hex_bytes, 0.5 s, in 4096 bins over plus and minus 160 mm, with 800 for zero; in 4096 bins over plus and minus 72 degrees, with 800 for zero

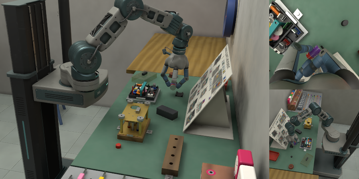R 196 562 1358, -8 100 3, 98 9 -17, 24, tips 0 -20 157, -23 0 98, 0 23 158, -21 0 124. Base. Camera 617, 1 40 92, 100 -2 0

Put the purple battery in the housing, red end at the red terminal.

6E743C7738E280984FF1A800800800800800800800800800800800800800800800
